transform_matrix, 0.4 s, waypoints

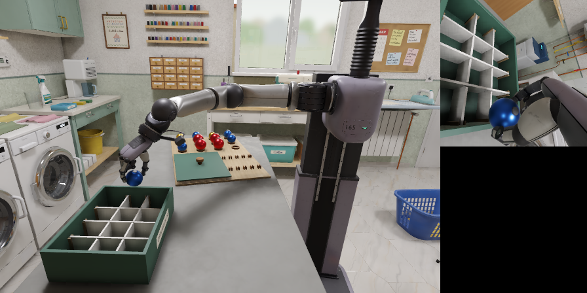R 426 -671 1004, -12 -17 -98, 82 -57 0, 28, tips 12 11 105, 12 66 105, 5 37 58, -8 35 51. Base. Camera 993 -342 1315, -93 -14 -34, -16 99 2
matrix: 0.561 0.818 -0.123 0.426 0.800 -0.575 -0.171 -0.671 -0.210 -0.003 -0.978 1.004; gripper: 0.028; thumb: 0.012 0.011 0.105; index: 0.012 0.066 0.105; middle: 0.005 0.037 0.058; ring: -0.008 0.035 0.051
base: 0.000 0.000 0.000

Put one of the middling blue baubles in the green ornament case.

matrix: 0.562 0.818 -0.120 0.425 0.800 -0.575 -0.170 -0.672 -0.209 -0.001 -0.978 1.004; gripper: 0.013; thumb: 0.012 0.016 0.104; index: 0.013 0.061 0.105
base: 0.021 0.002 0.001
